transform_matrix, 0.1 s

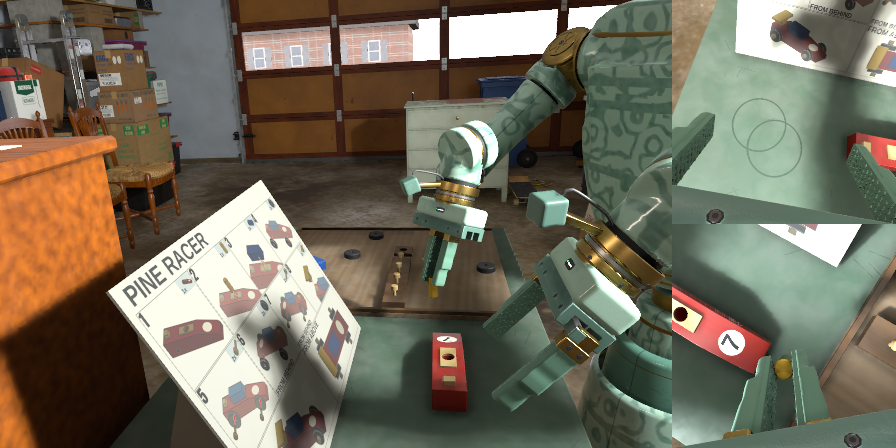R 525 -66 835, 34 7 -94, 19 -98 0, 15. L 644 251 896, 56 -36 -75, -55 -84 0, 110. Base. Camera 939 604 1175, -34 -89 -30, -93 37 -6
right matrix: 0.921 0.192 0.339 0.525 0.179 -0.981 0.071 -0.066 0.347 -0.005 -0.938 0.835; gripper: 0.015
left matrix: 0.627 -0.546 0.555 0.644 -0.408 -0.838 -0.362 0.251 0.663 0.001 -0.749 0.896; gripper: 0.110
base: 0.000 0.000 0.000

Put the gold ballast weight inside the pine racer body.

right matrix: 0.900 0.269 0.342 0.546 0.249 -0.963 0.102 -0.012 0.357 -0.007 -0.934 0.835; gripper: 0.000
left matrix: 0.627 -0.546 0.555 0.644 -0.408 -0.838 -0.363 0.251 0.664 0.001 -0.748 0.897
